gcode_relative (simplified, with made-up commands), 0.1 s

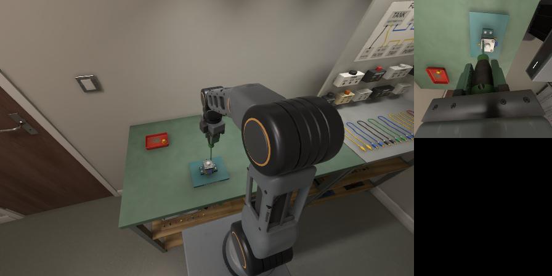R 446 9 235, 0 0 -100, -97 -26 1, 31. Base. Head -15 47. Camera 17 146 714, 66 -18 -73, -26 -97 0

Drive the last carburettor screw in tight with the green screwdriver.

G91 G1 X0.5 Y0.4 Z-0.1 A0.2 B-0.1 C12.9 S23.8
